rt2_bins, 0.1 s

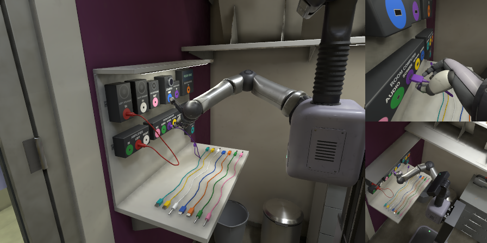R 586 -159 221, 75 -4 -66, -11 -99 -6, 11, tips 13 22 104, 13 56 105, 5 37 62, -8 34 55. Base. Camera 143 675 534, 42 -86 -30, -90 -43 -4

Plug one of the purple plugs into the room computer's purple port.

0 126 128 127 126 128 131 218 128 126 128 127 130 128 128 128 129 128 128 128 128 128 128
